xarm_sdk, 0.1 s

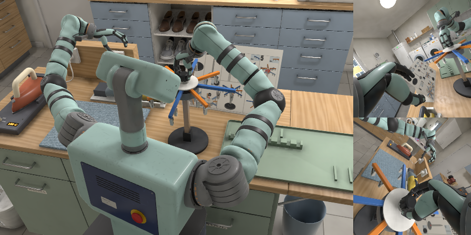R 450 89 1211, -2 -1 -100, 30 96 -2, 30, tips 12 18 104, 20 61 105, 5 61 105. L 516 427 1215, 4 -54 -84, -64 64 -43, 48, tips 13 -9 104, 18 -70 105, 3 -70 105. Base. Camera -454 -434 1879, 65 41 -64, 48 -87 -7
right.set_servo_cartesian([450.1, 88.6, 1211.2, -178.8, -0.9, 162.8])
right.set_gripper_position(320)
right.move_thumb(12.0, 18.4, 104.2)
right.move_index(20.4, 61.2, 105.4)
right.move_middle(4.8, 61.3, 104.8)
left.set_servo_cartesian([515.9, 426.9, 1215.2, -152.7, -18.8, -144.3])
left.set_gripper_position(504)
left.move_thumb(12.7, -9.4, 104.3)
left.move_index(17.8, -69.7, 105.2)
left.move_middle(3.4, -69.8, 105.3)
base.move(0.0, 0.0, 0.0)

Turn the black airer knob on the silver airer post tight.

right.set_servo_cartesian([449.7, 90.7, 1210.8, -179.0, -1.0, 136.6])
right.set_gripper_position(168)
right.move_thumb(14.1, 29.8, 101.8)
right.move_index(19.3, 54.3, 103.9)
right.move_middle(4.8, 55.3, 103.3)
left.set_servo_cartesian([515.9, 427.5, 1215.0, -152.7, -18.8, -144.2])
left.set_gripper_position(505)
left.move_thumb(12.9, -9.1, 104.4)
left.move_index(17.7, -69.8, 105.1)
left.move_middle(3.4, -70.0, 105.8)
